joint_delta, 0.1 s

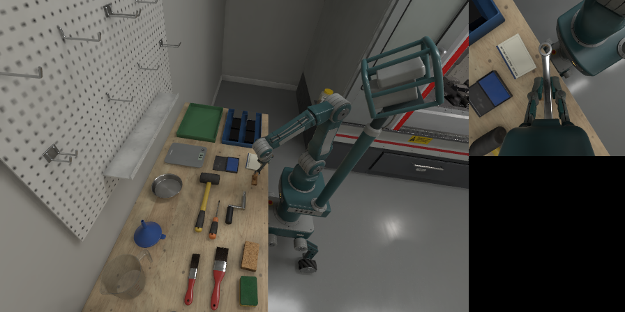R joints -28 -1 122 -16 88 -27, 280 76 1052, -28 -46 -84, -86 50 1, 12. Base. Camera 452 857 1857, 0 -70 -72, -99 -10 10

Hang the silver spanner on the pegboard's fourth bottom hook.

R494503497501502505494 B503470500
